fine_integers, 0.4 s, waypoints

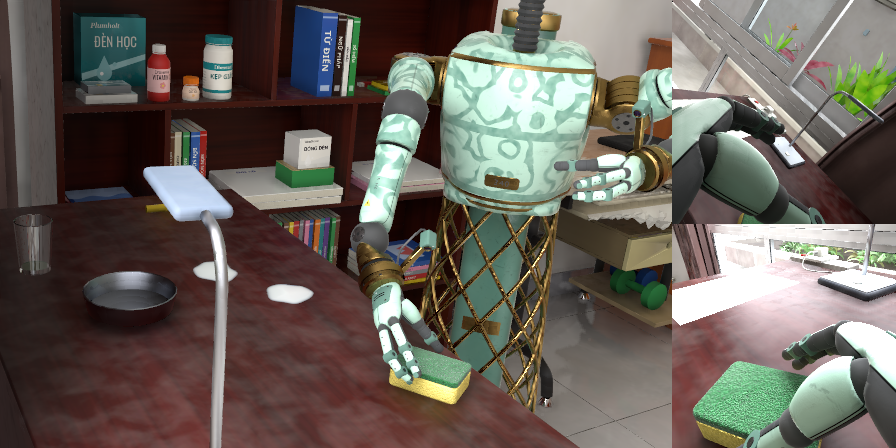R 564 -50 37, 18 72 -67, 98 -21 3, 81, tips 13 -7 104, 18 86 105, 3 87 105. L 436 98 279, 26 -96 -15, -96 -26 2, 81, tips 13 10 103, 18 -89 104, 3 -89 105. Camera 1553 39 567, -92 -21 -34, -25 96 9
56445,-5034,3673,-19313,-15809,-8917,8060,1271,-729,10419,1778,8649,10511,340,8745,10523,43558,9820,27921,15288,-11495,13004,8060,1267,1025,10334,1784,-8896,10429,341,-8945,10527

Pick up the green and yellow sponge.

56620,-4300,2894,-19330,-15804,-8941,7670,1269,-503,10428,1782,8451,10545,339,8546,10526,43540,9786,27929,15283,-11518,13009,8060,1267,1025,10334,1784,-8896,10429,341,-8945,10527
